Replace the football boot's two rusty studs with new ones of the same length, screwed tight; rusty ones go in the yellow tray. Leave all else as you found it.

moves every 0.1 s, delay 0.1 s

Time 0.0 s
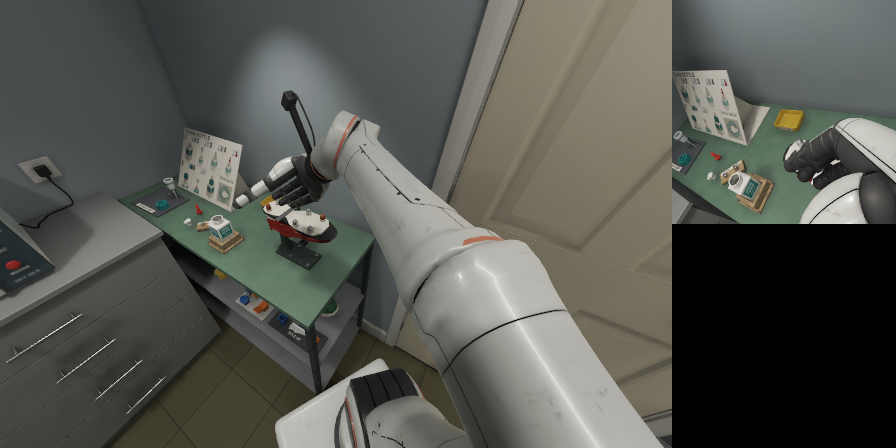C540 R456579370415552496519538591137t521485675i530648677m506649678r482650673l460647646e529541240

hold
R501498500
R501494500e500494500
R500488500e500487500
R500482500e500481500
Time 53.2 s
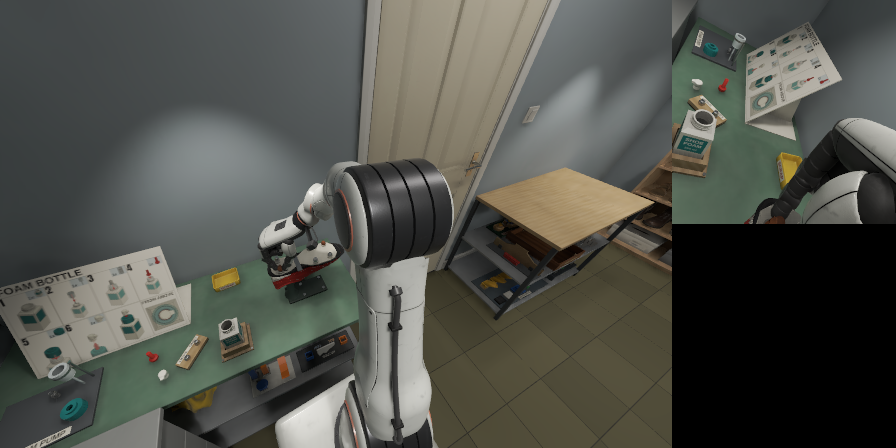C540 R454655379494600501401494488001t522551677i523581678m509564589r485561579l469559572e514540303

R500500500498461500500
R500500500498465499500t503517495i502485495
R500499500499478499500t501506498i500494498
R501498499t500499500i500501500
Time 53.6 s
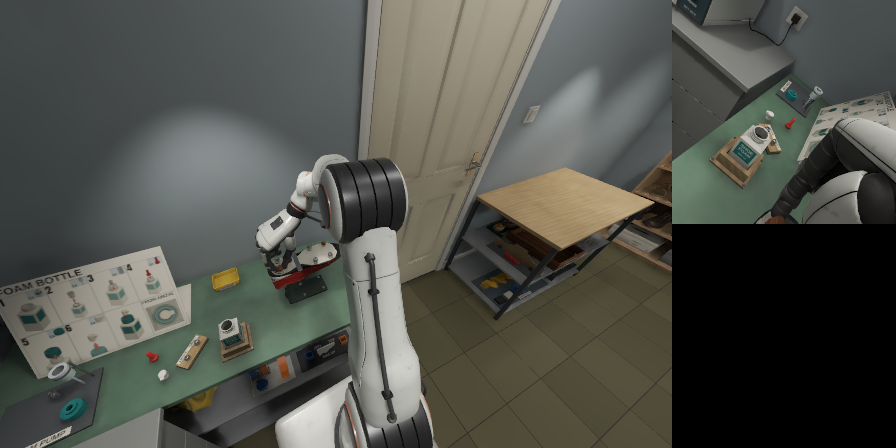C540 R454655379494600497418494443002t523550677i523582678m509564589r485561579l469559572e509546316

R501494499t499499500
R501490499t499499500i500501500
R500487499t500498500i500502500
R501486499t500495500i499505500m500499502r500499501l500499501
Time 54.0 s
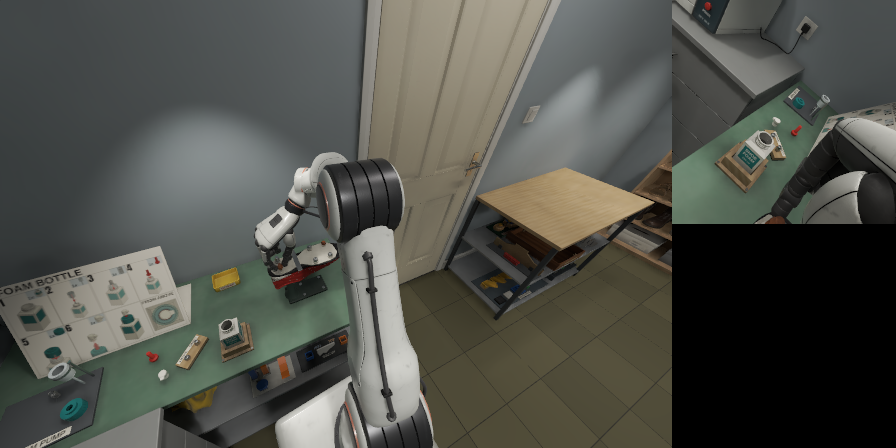C540 R454651379495600497418494443006t522547677i523585678m509564589r485561579l469559572e509546315

R501491500t500490500i499511500m500498507r500498506l501498505
Rt500490500i499510500m500499505r500498505l501498504
Ri499507500m499499509r500498509l501498507
Rm499500506l500499505
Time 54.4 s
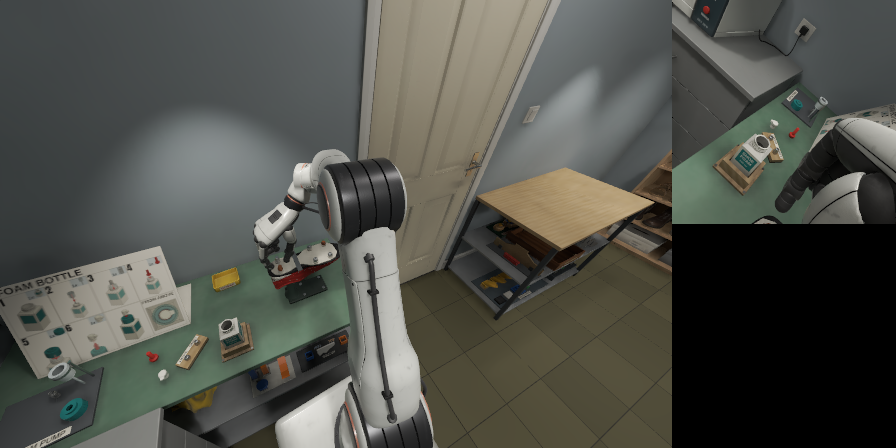C540 R454650379495600497418494443020t522537677i522595678m509562596r486558586l469557578e509546315

Rm500501504r500499505
Rt500495501i499506501m500501502r500500502
Rt499481503i498522503m500500503
Rt499465501i499534501m500500503r500500502l501500501
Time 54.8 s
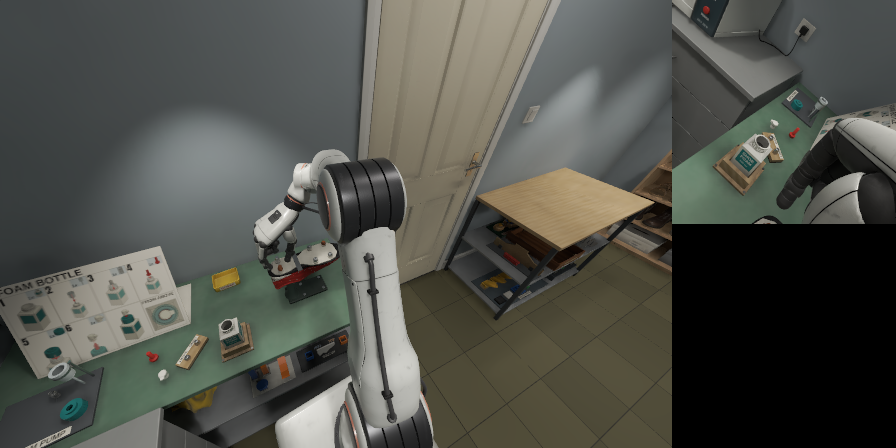C540 R454650379495600497418494443034t521529678i521606680m509563601r486557591l469556581e509546315

Rt500459498i500541496m500500503r500500502l501500502
Rt501467496i501529495m500499503r500500502l501500502
Rl501500502
Rm500500501l501499502
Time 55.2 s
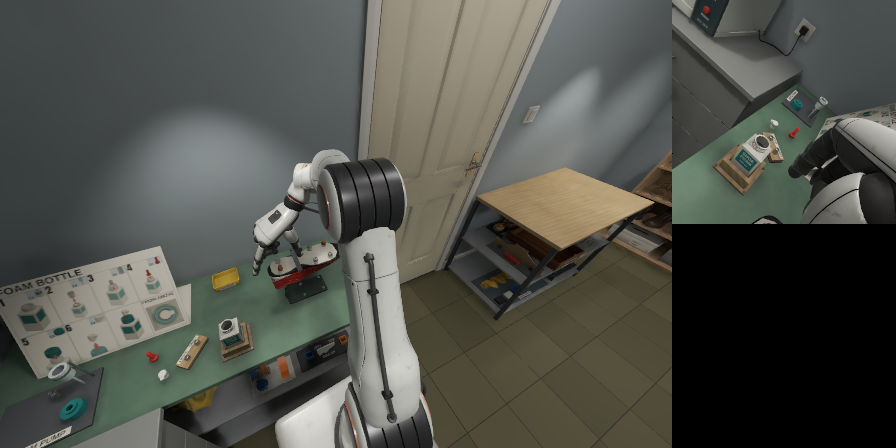C540 R454650379495600497418494443098t522485676i521648676m509562605r486557593l470556583e509546315

hold
Rt499506502i500498501
R501499499500502500500t500511502i500493502
R500499499500505500500t500516501i500489502
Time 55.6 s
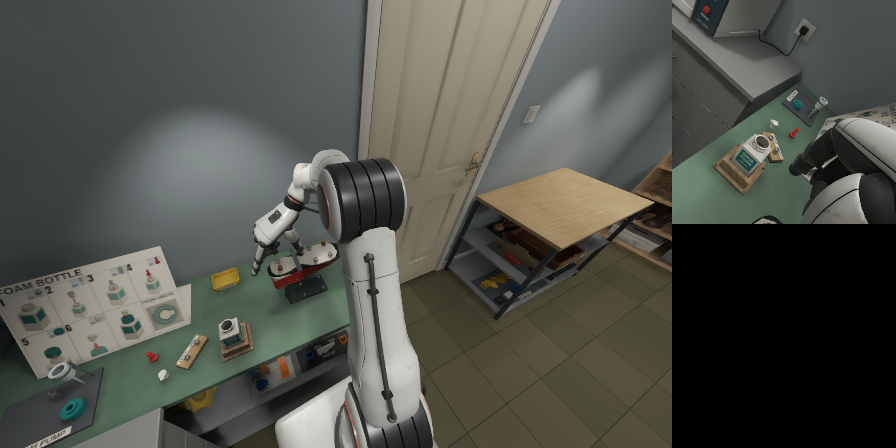C540 R454650379495600497418494444092t521490677i521645677m509562605r486557594l470555585e509545315

R500498499500508500500i500488501
R501499499500511500500t500509499i500489500
R501499500500513500500t500510500i500490500
R501499499500514500500t500514500i500489500
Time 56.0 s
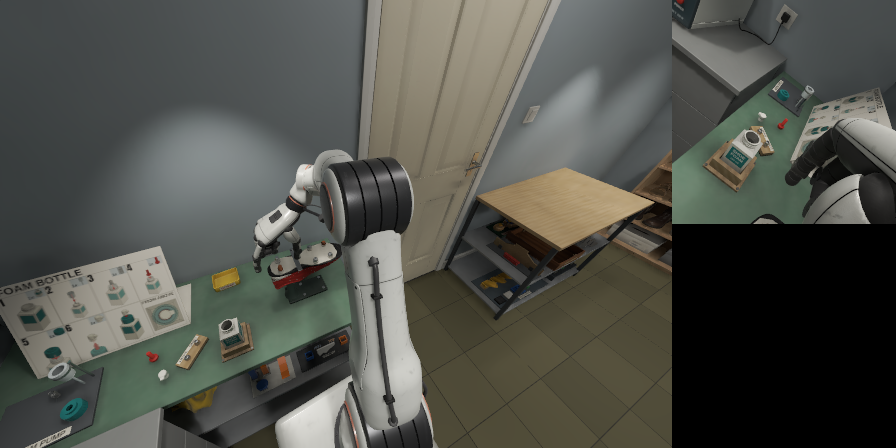C540 R454650380495600497410494457069t521506677i521629678m509562605r486557594l470555585e511543311

R500498499501515500500t500513500i500489500
R501498499501515500500t500510499i500490499
R501499500501516500500t500508495i500489496
R501499500501515500500t500509487i500488488
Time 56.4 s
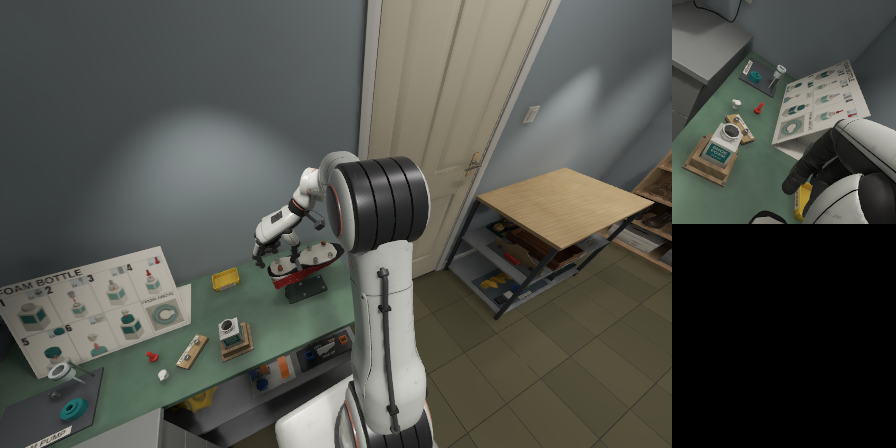C540 R454650380495600498402495479046t521521675i521614677m509562605r486557594l470555585e513540305

R501499499501515500500t501509483i502487480
R501499499501515500500t500503491i502489484
R501499499501515500500t501505491i502490492
R500498499501514500500t502509494i501491498
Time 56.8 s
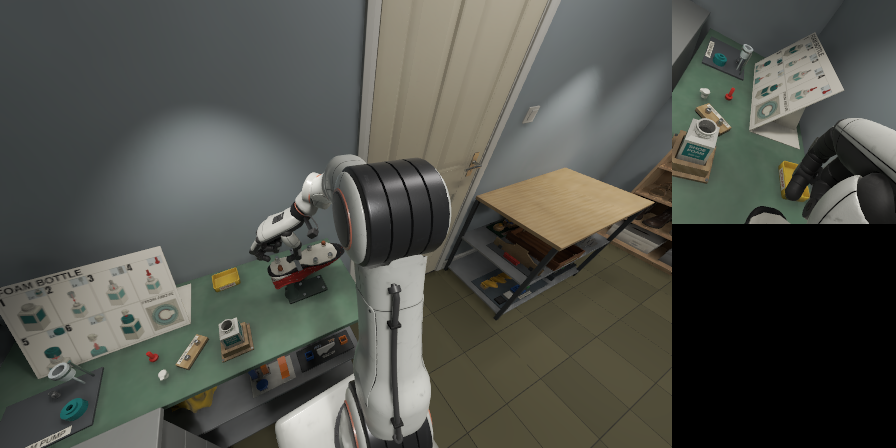C540 R454650380495600499400495502029t522530660i524598657m509562605r486557594l470555585e515538298

R501499499501513500500t502512495
R501499499501513500500
R501499499501513501500t499494502
R501499499501513500500t500498499i501494499m500500498r500500498l500501498
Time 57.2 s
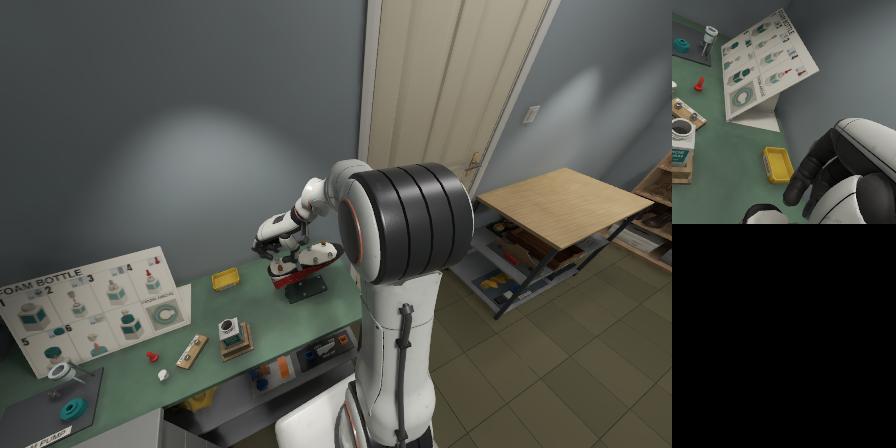C540 R454649380494600501403494522017t524539655i524592656m509562605r486557594l470555585e517536292

R501499499500511500500t500502499i500499500m500500501r500500501l500501500
R500499499500509500500t501506498i501498499m499500500r500500499
R501500499501507500500t501504500i500502500m500500501r500500501l500499501
R501499500501506500500
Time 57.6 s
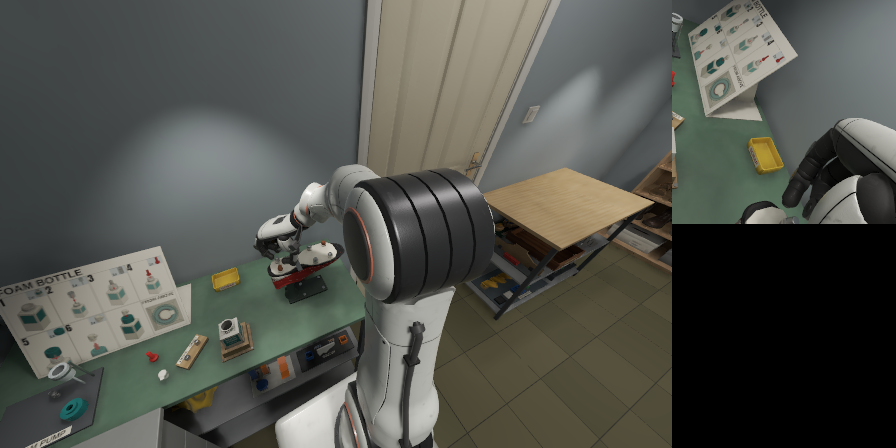C540 R454650380495600501407495536013t524541654i525589656m509562605r486557593l470556585e518535287

R501499500501505500500
R501499499500504500500i499501501
R501499499
hold
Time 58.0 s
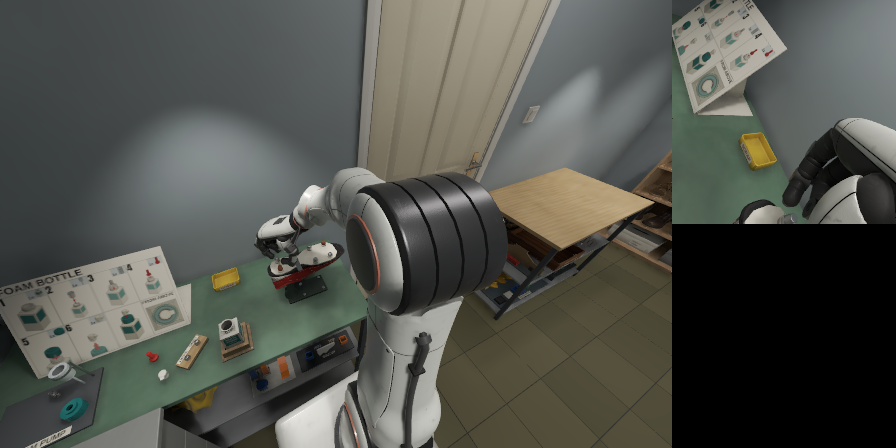C540 R454649380495600502409495541013t525542654i524591657m509562605r486557594l469555585e518535286

hold
R500505500
R500511500499500499500
R500515500498500498500
R500515500498500498500
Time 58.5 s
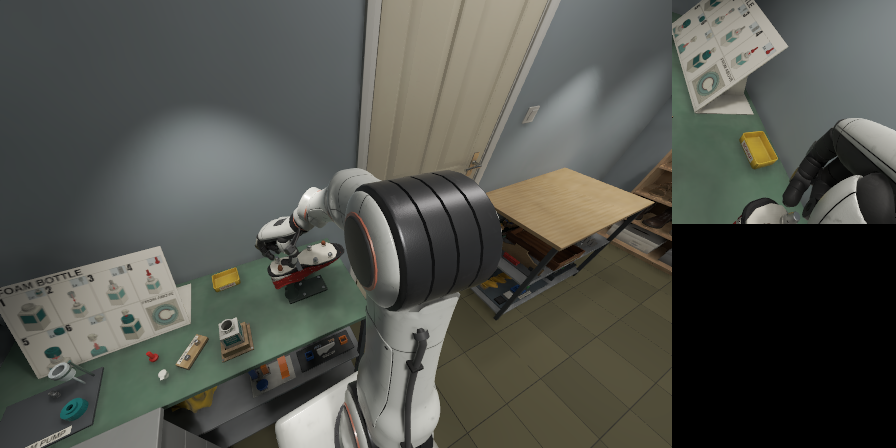C540 R454653380496600501409496541013t525542654i524591657m509562605r486557594l469555585e517536289

R500513500498500499500
R501511500
R501508500
R501505499
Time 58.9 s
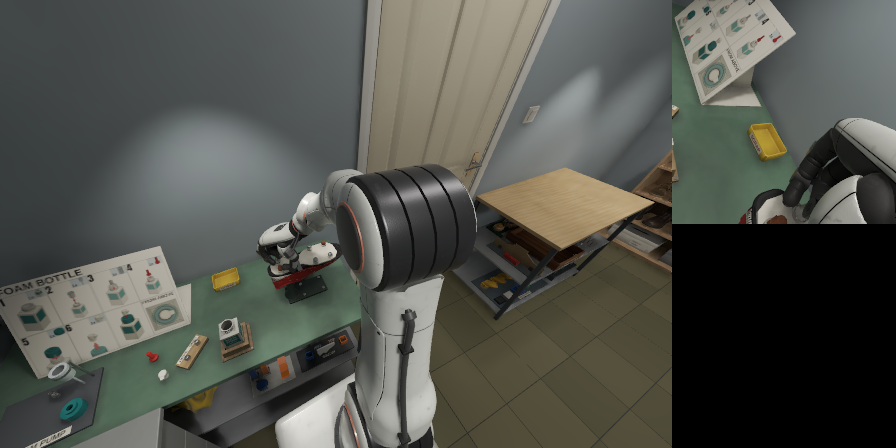C540 R454658380498600498409499541013t525542654i524591657m509562605r486557594l469555585e516537292

hold
hold
hold
Rt500505500i501495500
hold
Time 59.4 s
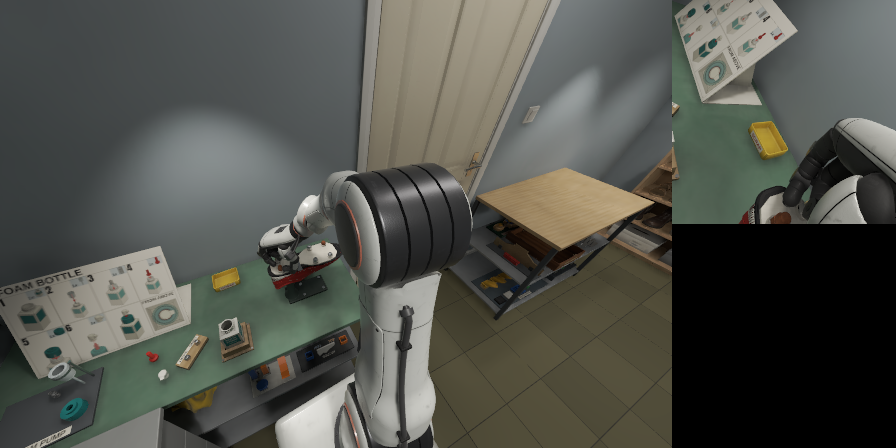C540 R454659380497600498409498541013t525542654i524591657m509562605r486557594l469555585e516537293

Ri501494500
Rt499502500i500495500
Ri500495500
Rt500502500i501494500
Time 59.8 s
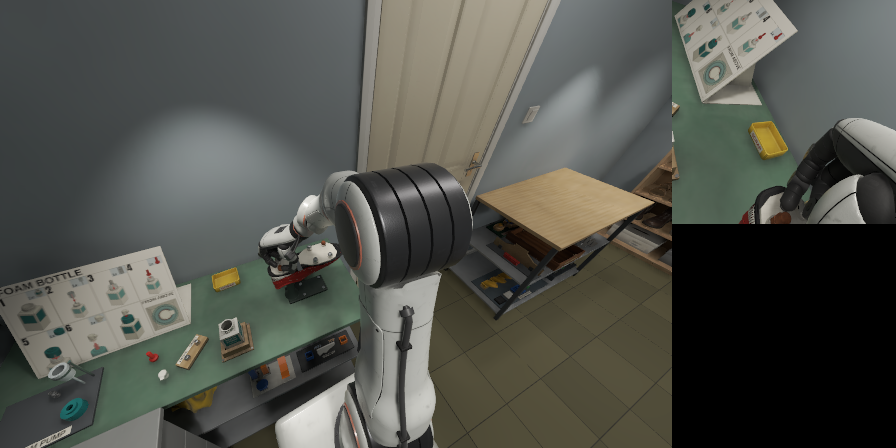C540 R454659380497600498409498541004t524547655i525584657m509562605r486557594l469555585e516537293

Rt500498500i501494500
Ri500494500
Rt500502499i500498498
Rt501506498i501496496m500500497r500500497l501501497
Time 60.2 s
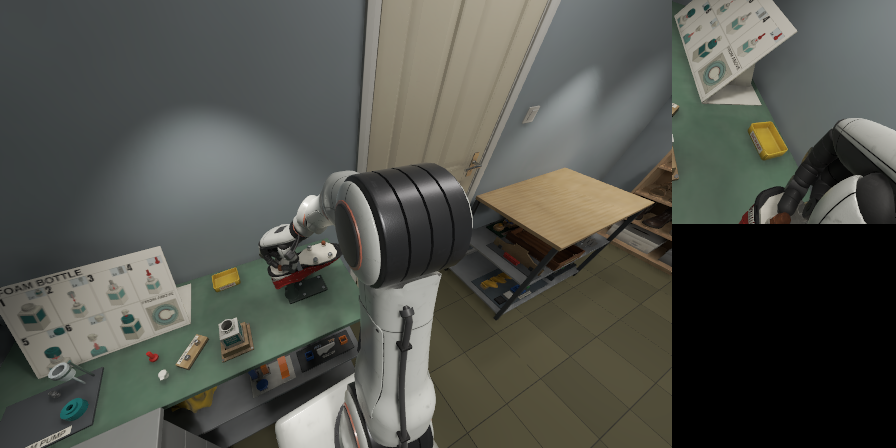C540 R454659380497600498409498541002t524547654i526579657m509562605r486557594l469555585e516537293

Rt501508497i501494495m500499495r500500496l501501496
Rm500500495r500500496
Rt501508498i501493497m500500495r500500496l501501496
Rm500500496r500500496
Rm500500496r500501496l501501497
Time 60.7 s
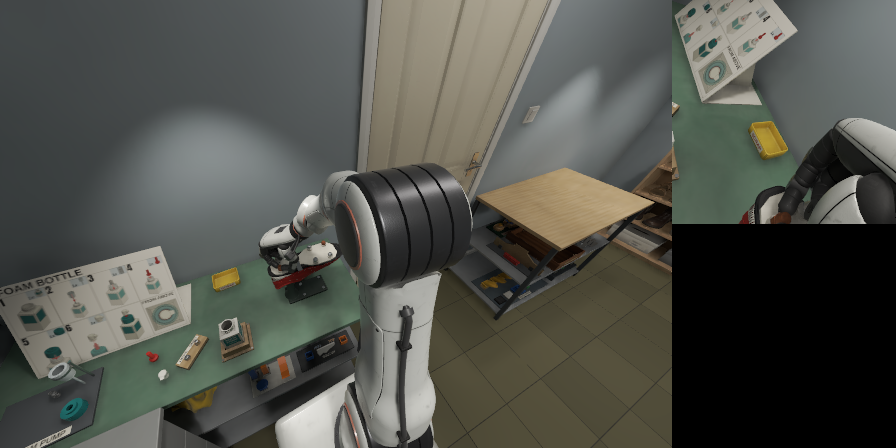C540 R454659380497600498409498541001t524549654i526579657m509562598r486557588l470557579e516537293

Rt501507497m500500496r500501496l500501497
Rm500500496r500501496l500501497
Rm500500496r500501496l500501497
hold
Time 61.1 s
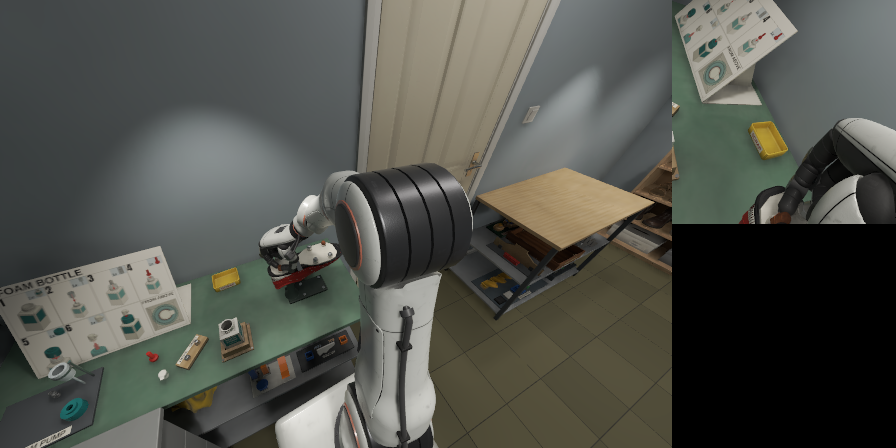C540 R454659380497600498409498541000t524549655i526579657m509562593r486558583l470558575e516537293

Rm500501497r499501497l500501498
hold
Rm500502498r499502498
hold
